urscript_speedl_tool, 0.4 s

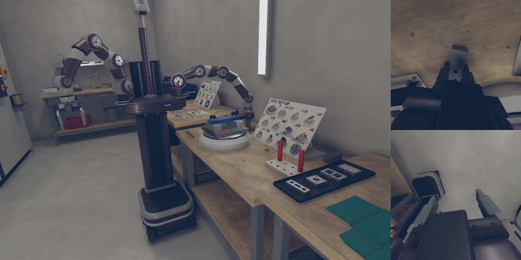R -668 282 1116, 0 100 0, -93 0 -37, 94. L 369 509 1587, -1 100 0, -5 0 -100, 31. Base. Camera 537, -2 30 95, 100 6 0

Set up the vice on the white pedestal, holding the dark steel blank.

speedl(in_tool([0.000, 0.000, 0.000, 0.00, 0.00, 0.00]), a=5) # right
rq_move(0) # right
speedl(in_tool([-0.002, 0.003, -0.013, 0.00, 0.00, 0.00]), a=5) # left
rq_move(254) # left
set_base([0.000, 0.000, 0.000])
